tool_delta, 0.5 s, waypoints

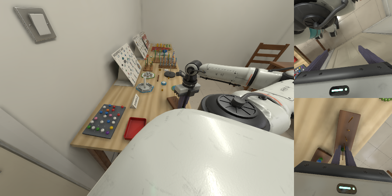R 217 449 451, 0 100 0, 95 0 32, 17. L -251 197 -269, 0 100 0, -50 0 -87, 128. Base. Head -60 39. Camera 487, 0 63 77, 100 0 0

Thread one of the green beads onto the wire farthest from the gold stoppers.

R500500501500500500515 L500500500 B500500500
